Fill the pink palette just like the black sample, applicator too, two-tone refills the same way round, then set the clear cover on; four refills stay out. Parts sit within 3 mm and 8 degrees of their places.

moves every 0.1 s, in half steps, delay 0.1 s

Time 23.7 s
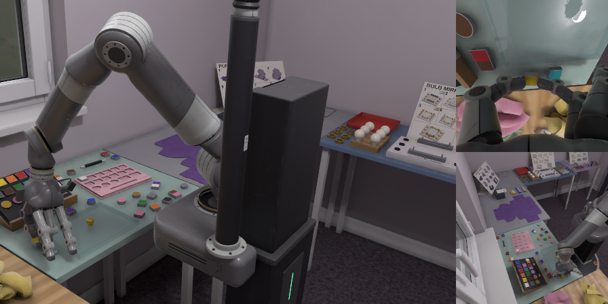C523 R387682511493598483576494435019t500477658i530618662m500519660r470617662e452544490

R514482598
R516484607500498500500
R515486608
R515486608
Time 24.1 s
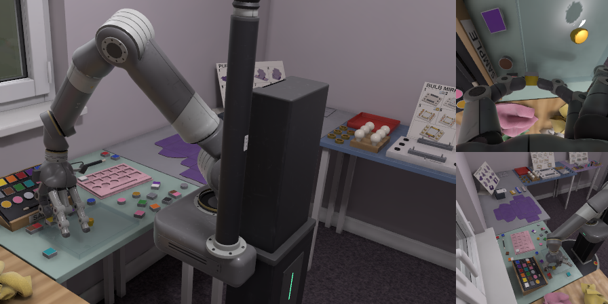C523 R390678533493598483576494436019t500477658i530618662m500519660r470617662e451543498

R516488607500498500500
R515490608
R513492607
R511492606
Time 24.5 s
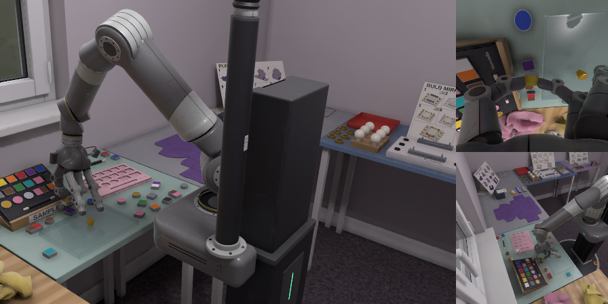C523 R393676557493598482577494437019t500477658i530618662m500519660r470617662e448544509

R510494608502498501500
R509496610
R507500609e484526570
R506502607500498500500e487530574
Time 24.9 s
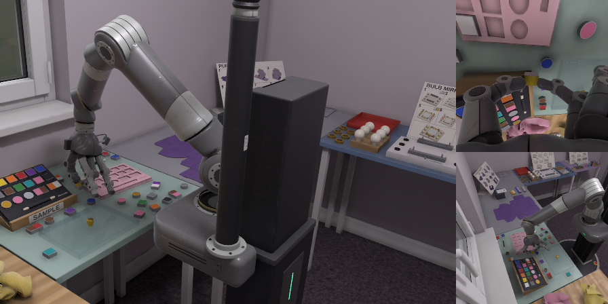C523 R396675581493598483578494437019t500477658i530618662m500519660r470617662e443549522

R502506610e485540573
R497512607e481548571
R491518601e481552568
R487520589502500501500e484554563
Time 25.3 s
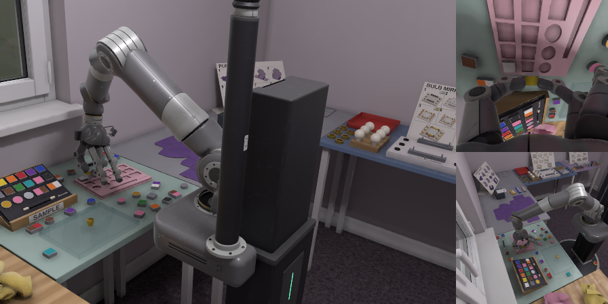C523 R396677605494598482578493438019t500477658i530618662m500519660r470617662e440558539

R486520564
R487516536
R493508515
hold
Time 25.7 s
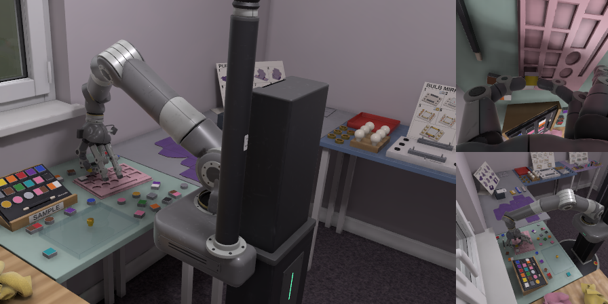C523 R393681617494598482579493439019t500477658i530618662m500519660r470617662e437568550

R500498500
hold
hold
hold
R500504500
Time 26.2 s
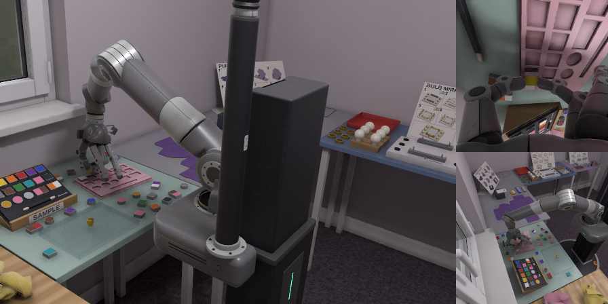C523 R393681617494598483579494438019t500477658i530618662m500519660r470617662e437568550

R500510500
R500512500
R502512501
R502510501
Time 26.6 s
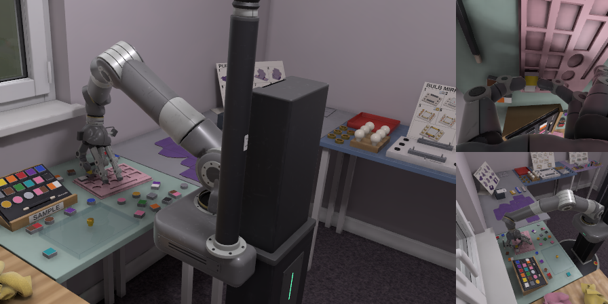C523 R393683617494598483579494438019t500477658i530618662m500519660r470617662e436569550

R500510500
R499510497
R501508498m500499500
Rt500501500
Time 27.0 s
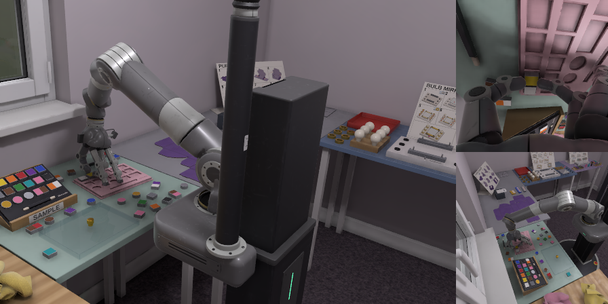C523 R393685617494598483579494438019t500477658i530618662m500519660r470617662e436570550

R500502500t500499500m500501500
Rt500498500m500502500
hold
Rt500499500i500503498m500502500r500503498
Ri500505496r500505496
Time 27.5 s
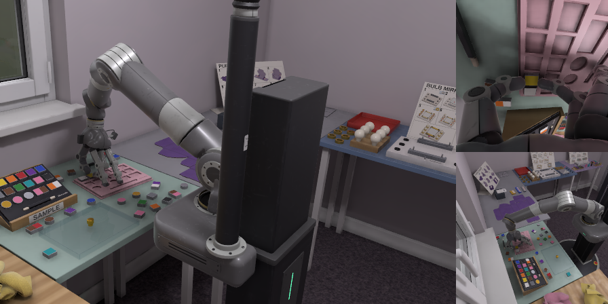C523 R393685617494598483578494438022t500475658i530618662m500521660r470618662e436571551

Ri500504496r500505496
Ri500502498r500504497
Ri500504496
Ri500505496r500501499
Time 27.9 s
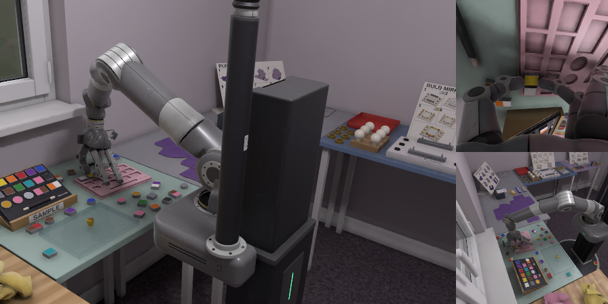C523 R393685617494598483579494438023t500475658i530620661m500522660r470624657e436571551

R502498501
R503488502
R507478500t500499500m500502500
R531478481
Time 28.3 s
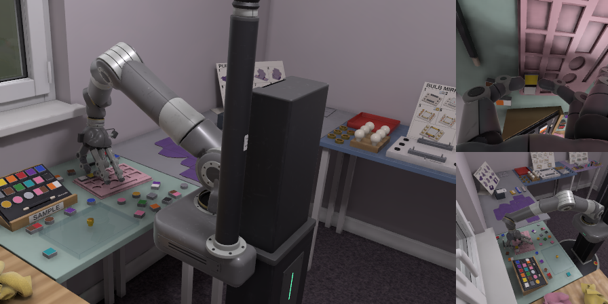C523 R394684617494598483578494438024t500475658i530624657m500522660r470624657e436570550

R559484462
R577488449500502500500
R582492445500504500500
R584494442498504499500
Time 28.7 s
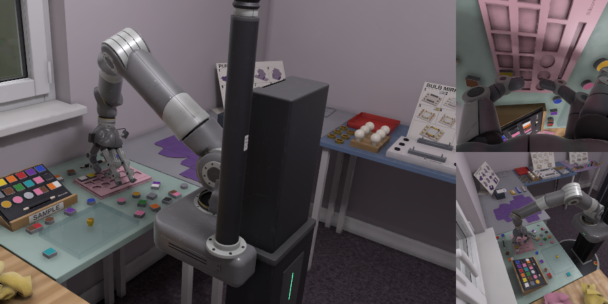C523 R407680609493598483578495437026t500474658i530625657m500524660r470624657e441560544

R585492440499506497500
R586492443499508497500
R584494442498508499500
R584496442498508499500
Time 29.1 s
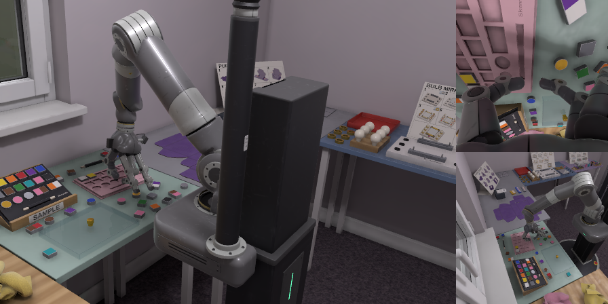C523 R425679596492598484575495433026t500474658i530625657m500524660r470624657e450547536

R585496440499510497500
R585498440499512497500
R582502441498512499500
R577506445497510498500
